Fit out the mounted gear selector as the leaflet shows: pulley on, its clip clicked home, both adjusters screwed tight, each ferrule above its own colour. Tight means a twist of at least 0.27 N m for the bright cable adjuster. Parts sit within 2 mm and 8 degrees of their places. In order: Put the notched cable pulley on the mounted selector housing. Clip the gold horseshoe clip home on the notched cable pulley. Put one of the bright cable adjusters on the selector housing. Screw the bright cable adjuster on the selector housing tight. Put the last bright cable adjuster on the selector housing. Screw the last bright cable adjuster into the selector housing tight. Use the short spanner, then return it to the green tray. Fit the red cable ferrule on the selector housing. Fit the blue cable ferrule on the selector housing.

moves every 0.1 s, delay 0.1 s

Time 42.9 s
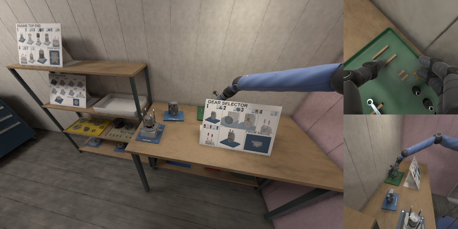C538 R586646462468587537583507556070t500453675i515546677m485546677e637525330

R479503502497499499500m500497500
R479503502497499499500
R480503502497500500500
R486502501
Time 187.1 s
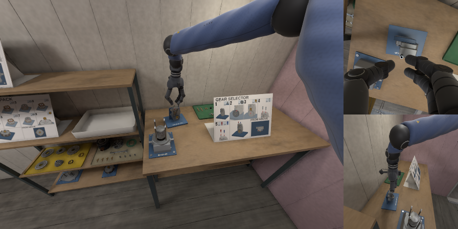C538 R508603421500600500591500542020t500475676i515518678m485518678e579488339

R501499498t500506499i500497499m500497499 B500500501
R503499497t500508498i500495498m500495498 B502500503
R506499495500501500500t500502500i500501500m500501500 B503499506
R508499495500502500500 B505498508
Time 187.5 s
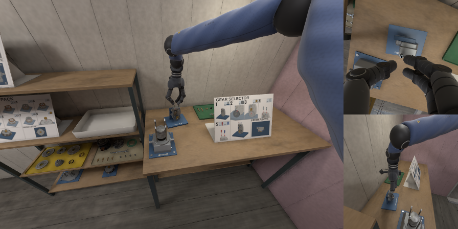C538 R509602420500600500591500542010t500482675i515514677m485514677e580488339

R511499493500503500500 B506498511
R514498491500503499500 B508498513
R516499489500503499500 B509498515
R517498489500503500500 B510498517
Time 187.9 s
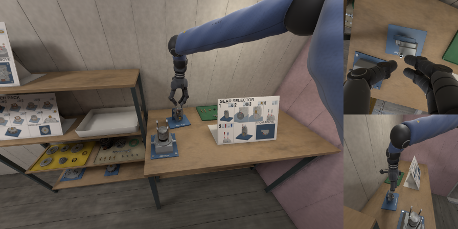C538 R515603417500600500592500538013t500481676i515517678m485517678e586487337

R519499487500504500500 B511497519
R521499486500504500500 B511497520
R523498485500504500500 B512497521
R523498483499505500500 B513496522
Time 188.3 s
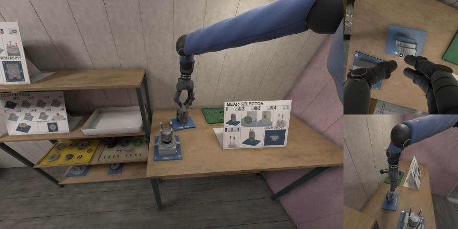C538 R524603412500600501594500533013t500481676i515517678m485517678e596486333

R522499482499505500500 B514496523
R524500482500505499500e524498489 B514497524
R524499481500505499500e524497488 B514497524
R522498480499505500500e525499488 B514496524
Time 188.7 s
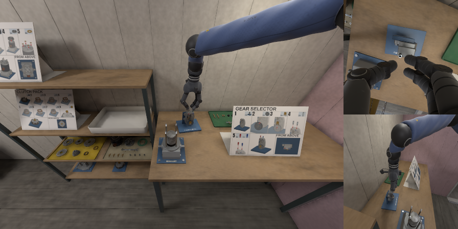C538 R534603405500600501597500526013t500481676i515517678m485517678e607485328

R523498480499505500500 B515496525
R523499481500504500500 B514496524
R521499481500504500500 B513496523
R519498480499504500500 B513497522
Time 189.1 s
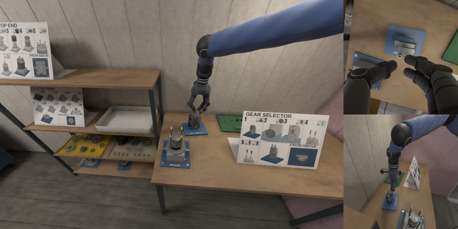C538 R544603396500600501598500520013t500481676i515517678m485517678e619484322

R517498481499504499500 B512497520
R516499483500504499500 B511497519
R515499483500504500500 B511497518
R514499485499503500500 B510498516
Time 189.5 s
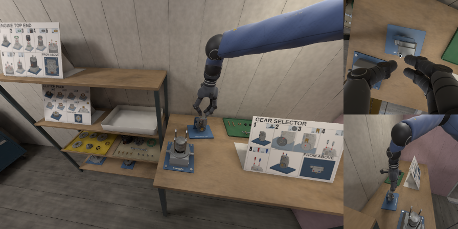C538 R552602389500600501599500514013t500481676i515517678m485517678e628484316

R511499487499503500500 B508498514
R508499488 B507498512
R506498490500502500500 B506498510
R505499493 B504499508
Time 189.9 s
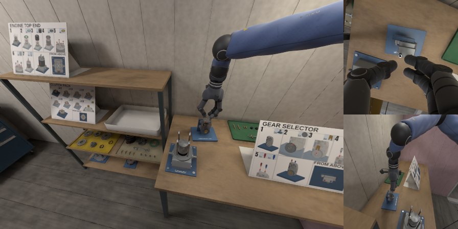C538 R557603384500600500599500510013t500481676i515517678m485517678e634484313

R503499495500501500500 B503499505
hold
R500498499
hold
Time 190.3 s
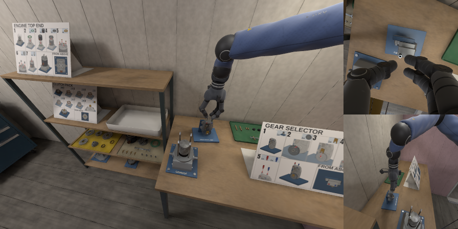C538 R558603382500600500600500509013t500481676i515517678m485517678e636484312

hold
hold
R497505501
R496512502
